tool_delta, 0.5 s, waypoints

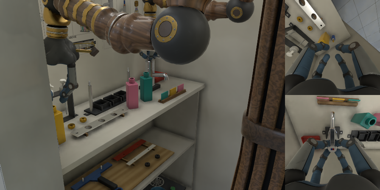R 35 325 1364, 0 100 0, -99 0 -13, 25, tips 0 -22 178, 21 0 178, 0 23 178, -23 0 178. L -270 309 786, -13 99 -2, 87 10 -49, 35, tips 0 27 179, 27 0 179, 0 -27 179, -27 0 179. Base. Camera 1354, 0 37 93, 100 1 0

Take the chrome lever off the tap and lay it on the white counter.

R499500497500500500484t500530479i456499465m500459469r543500467 L500500500500500500499t500500500i500500500m500500500r499500500 B500500500
